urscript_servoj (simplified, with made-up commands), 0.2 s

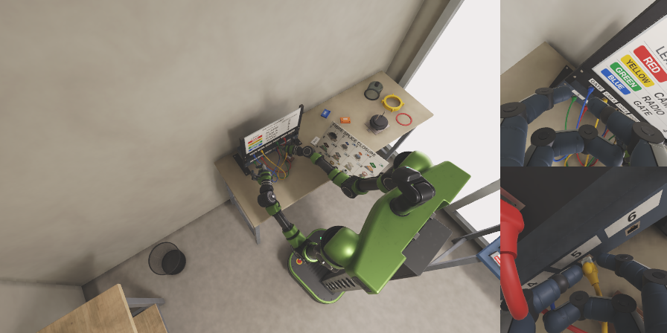R joints 4 15 72 59 -31 75, 741 -233 922, 69 -15 -71, -53 -78 -35, 0, tips 0 -9 142, 12 22 146, -12 -22 98. L joints -3 5 115 -123 52 -87, 660 94 1151, 81 -21 -55, 14 -83 53, 0, tips 0 13 146, 12 -21 146, -12 22 97. Torso joints 728. Base. Camera 146 537 2552, 35 -27 -89, -68 -73 -5
right: servoj([0.0712, 0.2534, 1.2543, 1.0311, -0.5451, 1.3110])
right: rq_move(255)
right: set_thumb([0.000, -0.009, 0.142])
right: set_index([0.012, 0.022, 0.146])
right: set_middle([-0.012, -0.022, 0.098])
left: servoj([-0.0511, 0.0898, 1.9986, -2.1516, 0.9113, -1.5204])
left: rq_move(255)
left: set_thumb([0.000, 0.013, 0.146])
left: set_index([0.012, -0.021, 0.146])
left: set_middle([-0.012, 0.022, 0.097])
set_torso([0.728])
set_base([0.000, 0.000, 0.0000])

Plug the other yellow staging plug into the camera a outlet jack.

right: servoj([0.0709, 0.2598, 1.2474, 1.0342, -0.5427, 1.3080])
right: set_thumb([0.000, -0.013, 0.147])
right: set_index([0.012, 0.020, 0.146])
right: set_middle([-0.012, -0.022, 0.097])
left: servoj([-0.0512, 0.0910, 1.9958, -2.1512, 0.9107, -1.5212])
left: set_index([0.012, -0.022, 0.146])
set_base([0.000, 0.000, 0.0001])
